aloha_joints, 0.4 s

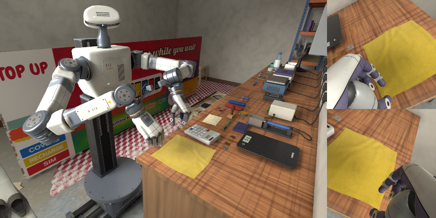R joints 57 44 -46 105 59 -85 52, 580 -181 198, -14 26 -96, 99 0 -14, 19, tips 15 23 124, 15 71 125, 6 43 74, -10 40 66, -21 39 60. L joints 85 23 -83 98 60 -75 82, 574 -24 200, -13 -26 -96, -99 0 13, 8, tips 16 -30 123, 16 -64 124, 6 -43 73, -10 -40 65, -21 -39 59. Torso joints 646. Base. Camera 974 -635 622, -56 71 -43, 78 62 2
[1.477, 0.408, -1.453, 1.708, 1.051, -1.314, 1.434, 0.09, 0.016, -0.030, 0.123, 0.016, -0.064, 0.124, 0.006, -0.043, 0.073, -0.010, -0.040, 0.065, -0.021, -0.039, 0.059, 0.999, 0.772, -0.799, 1.836, 1.021, -1.478, 0.900, 0.20, 0.015, 0.023, 0.124, 0.015, 0.071, 0.125, 0.006, 0.043, 0.074, -0.010, 0.040, 0.066, -0.021, 0.039, 0.060, 0.646, 0.000, 0.000, 0.000]

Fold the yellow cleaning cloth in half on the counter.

[1.394, 0.420, -1.490, 1.715, 0.961, -1.257, 1.456, 0.22, 0.015, -0.022, 0.124, 0.015, -0.072, 0.125, 0.006, -0.043, 0.074, -0.010, -0.040, 0.066, -0.021, -0.039, 0.060, 0.906, 0.775, -0.825, 1.836, 0.952, -1.388, 0.902, 0.22, 0.015, 0.021, 0.125, 0.015, 0.072, 0.126, 0.006, 0.043, 0.075, -0.010, 0.040, 0.066, -0.021, 0.039, 0.060, 0.646, 0.000, 0.000, 0.000]
